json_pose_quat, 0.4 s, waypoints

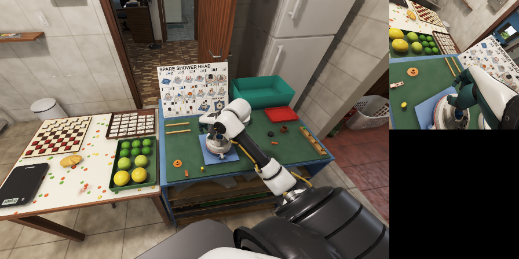R 450 -315 159, 4 2 -100, 96 28 4, 13, tips 15 27 124, 15 67 125, 6 43 72, -10 40 66, -21 39 60. Base. Camera 61 -44 701, 59 -33 -73, -48 -87 0
{"arm": {"position": [0.450, -0.315, 0.159], "rotation": [0.010, 0.599, 0.800, 0.017], "gripper": 0.013, "thumb": [0.015, 0.027, 0.124], "index": [0.015, 0.067, 0.125], "middle": [0.006, 0.043, 0.072], "ring": [-0.010, 0.040, 0.066], "little": [-0.021, 0.039, 0.060]}, "base": [0.000, 0.000, 0.000]}

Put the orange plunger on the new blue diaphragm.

{"arm": {"position": [0.458, -0.203, 0.121], "rotation": [0.003, 0.463, 0.886, 0.006], "gripper": 0.014, "middle": [0.006, 0.043, 0.073], "ring": [-0.010, 0.040, 0.065], "little": [-0.021, 0.039, 0.059]}}
